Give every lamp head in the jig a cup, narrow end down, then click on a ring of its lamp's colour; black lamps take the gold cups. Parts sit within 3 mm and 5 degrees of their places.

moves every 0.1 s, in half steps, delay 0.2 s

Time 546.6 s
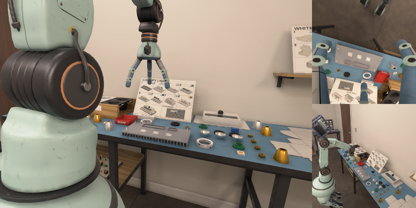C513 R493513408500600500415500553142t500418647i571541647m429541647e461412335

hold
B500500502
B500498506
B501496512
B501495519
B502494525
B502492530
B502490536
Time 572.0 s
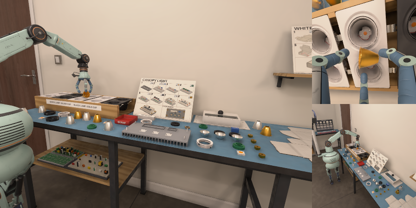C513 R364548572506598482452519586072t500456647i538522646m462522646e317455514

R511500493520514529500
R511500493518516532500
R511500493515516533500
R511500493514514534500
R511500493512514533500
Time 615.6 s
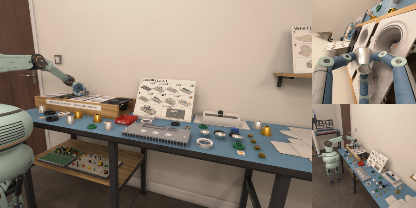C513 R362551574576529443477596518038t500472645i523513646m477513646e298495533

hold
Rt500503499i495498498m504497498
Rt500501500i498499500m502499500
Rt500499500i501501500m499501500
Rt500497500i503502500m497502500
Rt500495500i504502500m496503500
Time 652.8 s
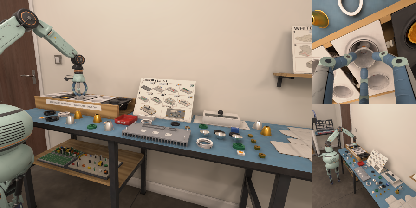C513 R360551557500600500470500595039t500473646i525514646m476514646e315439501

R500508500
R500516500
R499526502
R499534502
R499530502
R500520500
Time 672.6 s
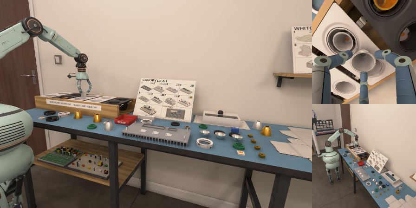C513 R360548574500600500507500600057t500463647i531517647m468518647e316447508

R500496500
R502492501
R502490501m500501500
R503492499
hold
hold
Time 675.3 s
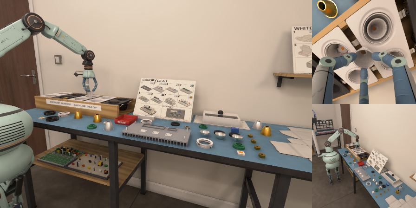C513 R380543557499600500482500598039t500473646i524514646m476514647e326444500

R546526463501484498500
R524538480500492500500
R510534492498496499500
R503524499
R500512500
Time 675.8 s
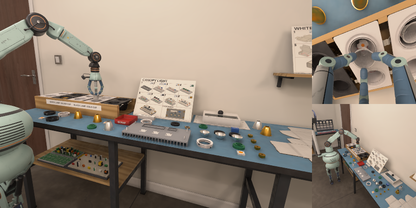C513 R395548545499600500464499593039t500474646i524513646m476514647e335446495

hold
hold
R499500502
hold
hold
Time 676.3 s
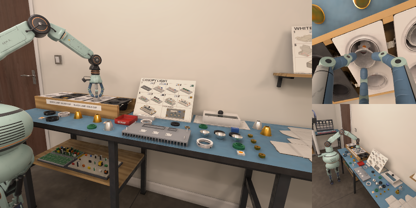C513 R395551545500600500464500593039t500474646i524513646m476514647e336447496

R500508500
R498516499
R498526499
R497534498
R497532501
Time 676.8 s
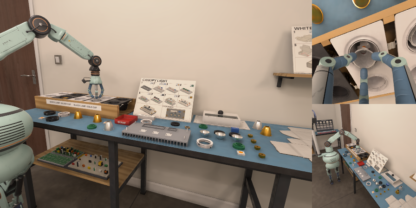C513 R395554545500600500464500593039t500474646i524513646m475514647e336448497

R499520502
R500510500t500504499i495496498m506496498
Rt500499500i499499499m501499499
Rt500497500i502501500m498501500
Rt500497500i503502500
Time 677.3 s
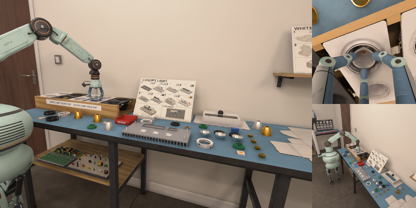C513 R395559545500600500464500593039t500473646i524514646m476514647e337450498

Rt500497500m497501500
Rt500499500m497502500
Rm497502500
R500498500m497502501
R500490500i502501501m496502501
R500482500t500494500i506503500m492504501
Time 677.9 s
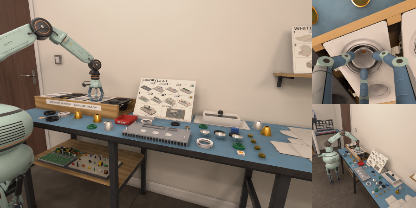C513 R395559545500600500464500593043t500470646i525515646m475515646e337450498

R500474500i505503500m494503500
R500472500t500496500m497502500
R500482500
Rm501500500
hold
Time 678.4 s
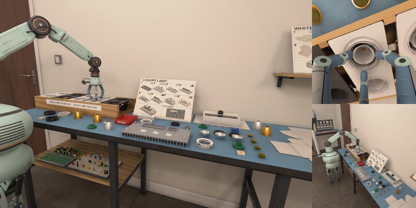C513 R395554545500600500464500593056t500464646i531518647m468518647e336448497

hold
R503498492502496501500t500497500i502501500m498501500
R507496481502490501500
R514494462500480500500i502501500
R522492445500472500500
R527492434500468500500
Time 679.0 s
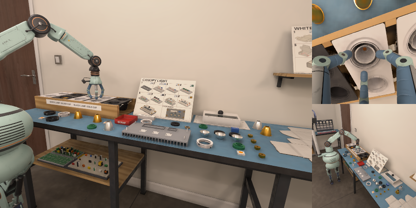C513 R395553543500600500461500592060t500462646i532519647m467519647e336447495

R528494428500464500500
R529494426500462500500
R527494425500462500500
R527496425498462499500
R529494426498464499500
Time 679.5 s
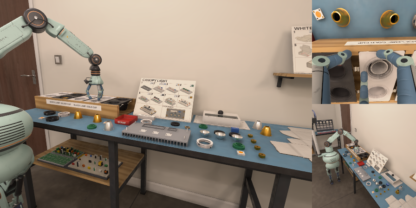C513 R402551525500600501434499575061t500461646i533519647m467519647e339442486

R529494426500462500500
R526500431500462500500
R522516445500464500500
R517532461500464500500
R508550479498464499500
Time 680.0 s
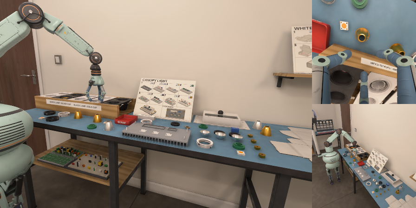C513 R410550505500600501412499547061t500461646i533519647m467519647e343439476

R503560492498468499500
R500550500500476500500
R500532500500486500500
R500514500501494498500
hold
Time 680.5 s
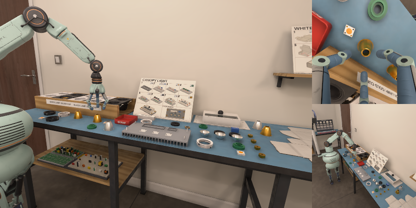C513 R412563499499600500402499518061t500461646i533519647m467519647e349444476

hold
hold
R498510499
R495524497m501499500
R493540496t500504499i495497499m505497499
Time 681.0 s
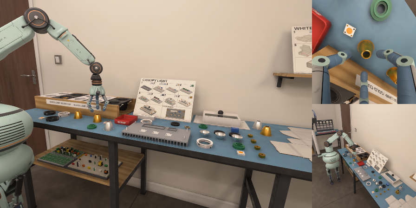C513 R412565499500600500401500516061t500461646i533519647m467519647e350445476

R495552497t500504500i496498500m504497500
R497550498t500511500i490494500m510494500
R498538499t500511500i491495500m509495500
R498520499t500501500i498499500m503499500
R500506500t500504499i493496498m507496498
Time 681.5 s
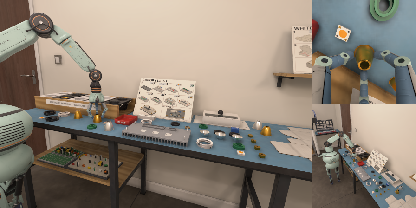C513 R411576498500600500401500516045t500469646i527515646m474515647e353450478

Rt500506498i492495497m508495497
Rm508495497
R500498500
R500490500498500499500
R500474500
R500446500495504492500
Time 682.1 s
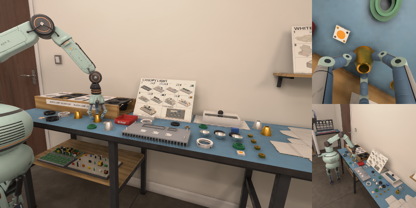C513 R411578498500600501401500516037t500472646i523513646m478513646e354451478

R498422499492506483500
R496402502490508475500
R494398506487510471500
R486410519485512467500
R475434536485512467500
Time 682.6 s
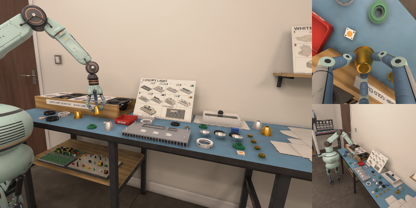C513 R411561498511599495403512520037t500473646i523513646m478513646e344440477

R459464562485512467500
R446488584485512467500
R439502591485512467500i492497497m507497497
R439504594485512467500t500505499m507497498
R439504594487512468500i495498499
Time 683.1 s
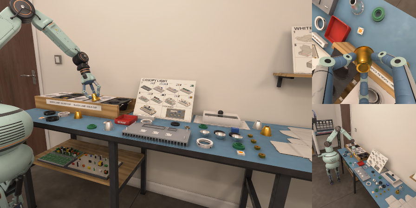C513 R403546511539590480414544526034t500474646i521512645m479512646e324432486

R438506596487512468500m506496498
R438506596487512468500
R437506598488512467500
R437506595488512467500
R440506592487512468500
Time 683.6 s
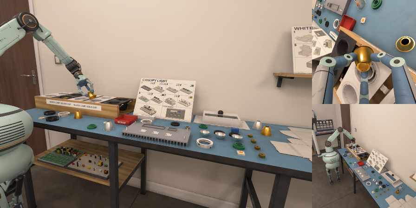C513 R386546537561570463434571526033t500474646i521512646m480513646e311443507

R438508596485512467500
R442508594486510470500
R445510588487510471500
R455512573488508474500
R469518547492506483500
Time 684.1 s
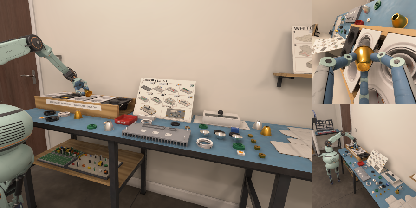C513 R369547563574543448462590522033t500474646i521512646m479512646e301471527

R485520524496502491500
R496516510
R501512503t500505498i495497498m505495498
R503506499
R503504499
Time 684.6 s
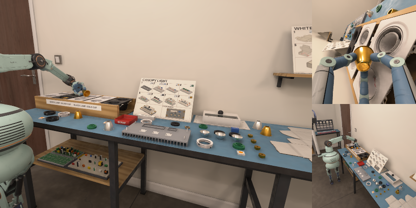C513 R362551574576529442477596518033t500474646i521512646m479512646e298495533

hold
hold
Rt500504499i496498499m504496498
Rt500501500i499499500m502499500
Rt500499500i501501500m499501500
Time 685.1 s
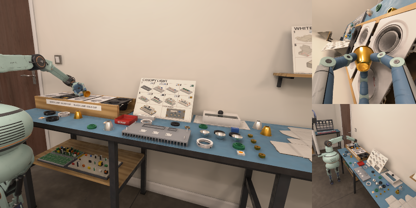C513 R362552574576529443476596518033t500474646i520512646m479512646e298496533

Rt500497500i503502500m497502500
Rt500495500i504503500m496502500
Rt500492500i508504500m492504500
Ri507504500m493504500
hold
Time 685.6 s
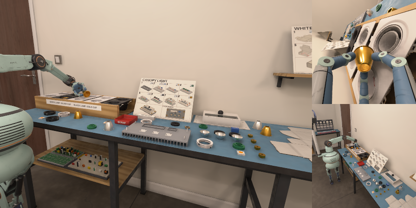C513 R362552574576530443476596518042t500470646i524514646m476514646e298496533

hold
hold
Rt500493500i506503500m494503500
R495494504t500491500i508504500m492504500
R490488508502502501500
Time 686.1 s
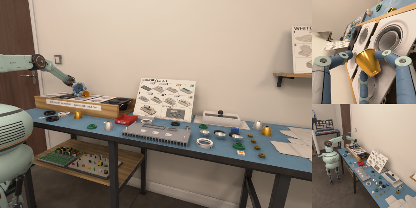C513 R362552574576530443476596518055t500464646i530518646m469518646e298496533

R488484509507504507500
R491484506513508513500
R499486502520512517500
R507492497524512522500
R508496495526512526500
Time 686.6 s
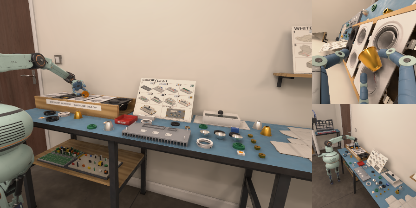C513 R360549576571539442471592526071t500456646i537521646m462521646e298494533

R509496494529514525500i501501501
R509496494527516524500
R509496494526516526500
R509498494526514526500
R509498494527514524500
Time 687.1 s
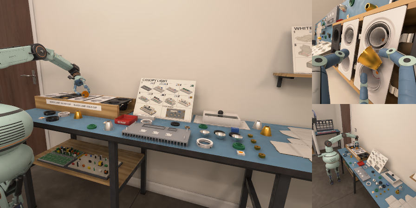C513 R361548575552567447457574552072t500456646i539522647m462521646e304480529

R510496492527514524500
R511496493527514524500
R511498493526514526500
R509498494526514526500
R509498494527514524500
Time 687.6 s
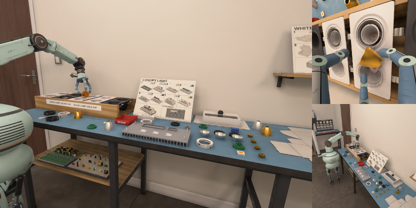C513 R363548573528588462452547574072t500456646i539522647m462521646e312466522

R510498492527514524500
R510498492527514524500
R510498492526514526500
R510498492526514526500
R510500492524514526500
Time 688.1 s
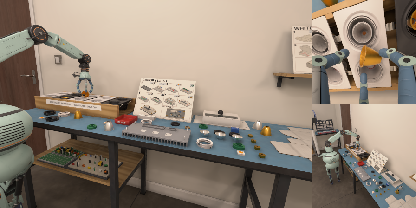C513 R365548572502599484455515588072t500456646i539522647m462521646e319456514

R510500492520514529500
R511500493518516532500
R511500493515516533500
R511500493515516533500
R510502492515516533500
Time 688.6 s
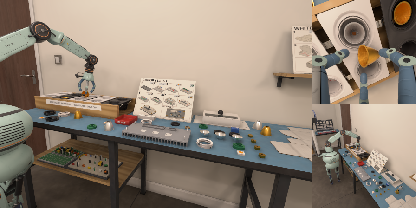C513 R367548570475597505469487594072t500456646i539522647m462521646e328453507

R510500492515514533500
R511502493515514533500
R511502493513516532500
R510502492514516534500
R510502492515516533500
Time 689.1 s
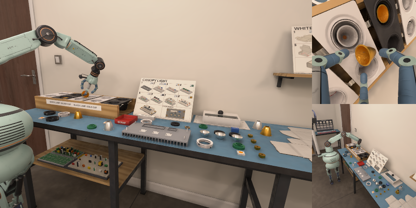C513 R369548569449583523489467594072t500456646i539522647m462521646e340458502

R511502493515516533500
R510502492515516533500
R510502492515516533500
R510504492515514533500
R510504492513514532500
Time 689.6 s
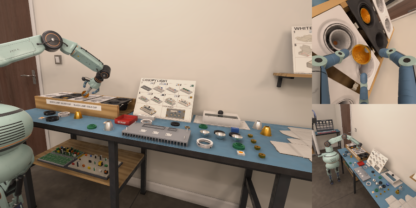C513 R371548567432560542516455588072t500456646i539522647m462521646e350466498

R509502494513514529500
R506502494510510522500
R502502497505506515500
R501502498502504508500
hold
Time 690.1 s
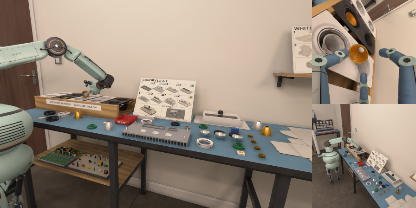C513 R373548566425536556537453580072t500456646i539522647m462521646e358475495

hold
R494504501501504498500
R487508502501510498500
R476516504500518500500
R470522507500524500500
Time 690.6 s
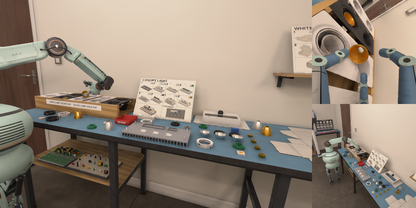C513 R372548566427534559541453578072t500456646i539522647m462521646e358475494

R471522508500520500500
R478518510500512500500t500506501i495497500m505498501
R485514509t500512501i489494500m510495501
R492506509t500512500i489494500m510494500
Rt500513500i489494500m511493500
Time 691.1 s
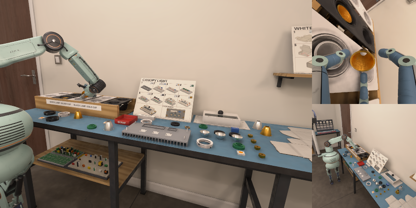C513 R366553568437534570553453571067t500459647i536521647m464521647e354468495

Rt500502499i498499499m503498499
Rt500504498i496497498m506496497
Rt500506497i493495497m509494496
Ri493496497m508494497
Rm507495498
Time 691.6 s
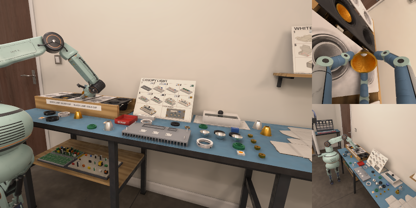C513 R365554569437534570552453571049t500468647i528516646m472517646e353468496

R498500499498500499500i494497498
R498496499495500497500
R500490500493500493500
R499482502485500486500
R495478504478500479500
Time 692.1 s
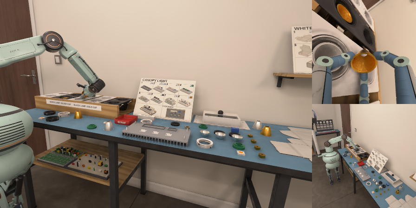C513 R365553569437537569552454572048t500469646i527516646m472517646e353467496

R492476505473500476500
R492480505471500475500
R492482505472500473500
R492486505472500473500
R492488505471500475500
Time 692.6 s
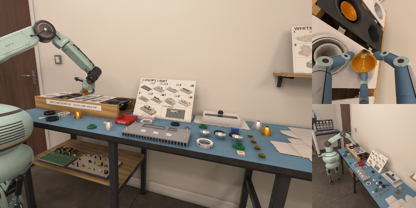C513 R364548570448563558543461582047t500469646i527516646m472516646e343454496

R493488507471500475500
R490492508471500475500
R490496508472500473500
R490498508472500473500
R489500510471500475500
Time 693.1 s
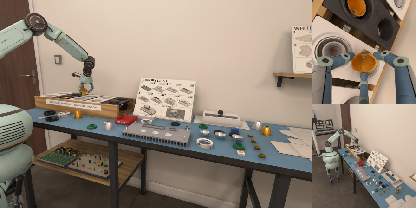C513 R363546571466586537535475590047t500469646i527516646m472516646e331445498

R489502510471500475500
R489502510471500475500
R490502508473500476500
R491502506474500477500
R494502506481500481500
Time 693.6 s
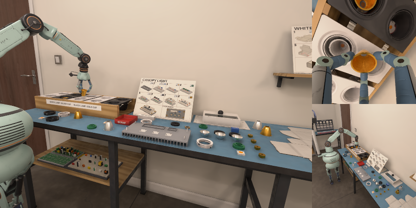C513 R361547573488599512531492595047t500469646i527516646m472516646e321444503

R495502504488500488500
hold
hold
hold
R500502500
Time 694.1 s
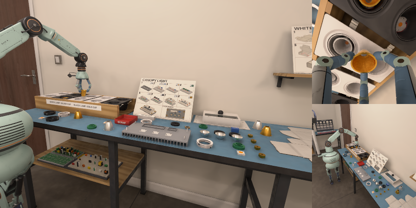C513 R360547574500600500531500595047t500469646i527516646m472516646e316446508

R500506500
R500508500
R500508500t500504499i496498499m505496498
Rt500501500i499499500m502499500
Rt500499500i501501500m499501500
Rt500497500i503502500m497502500
